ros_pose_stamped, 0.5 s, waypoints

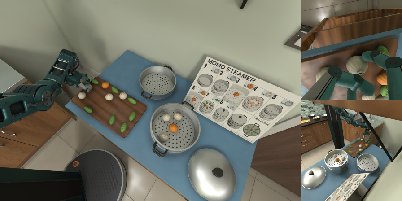R 298 441 27, 24 -5 -97, 96 -17 24, 44, tips 0 29 106, 27 16 152, -26 15 153. Base. Camera 437 -174 739, 23 44 -87, 90 -44 1
pose: {position: {x: 0.2977, y: 0.4411, z: 0.0272}, orientation: {x: 0.761, y: 0.637, z: 0.077, w: 0.094}}
gripper: {position: 0.0438}
thumb: {thumb_x: 0.0000, thumb_y: 0.0291, thumb_z: 0.1063}
index: {index_x: 0.0271, index_y: 0.0156, index_z: 0.1521}
middle: {middle_x: -0.0261, middle_y: 0.0151, middle_z: 0.1531}
base: {forward: 0.0000, left: 0.0000, turn_left: 0.000}

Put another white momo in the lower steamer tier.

pose: {position: {x: 0.2977, y: 0.4419, z: 0.0668}, orientation: {x: 0.761, y: 0.637, z: 0.077, w: 0.094}}
gripper: {position: 0.0272}
thumb: {thumb_x: 0.0000, thumb_y: 0.0290, thumb_z: 0.1064}
index: {index_x: 0.0187, index_y: 0.0108, index_z: 0.1494}
middle: {middle_x: -0.0177, middle_y: 0.0100, middle_z: 0.1501}
base: {forward: 0.0003, left: 0.0000, turn_left: 0.001}
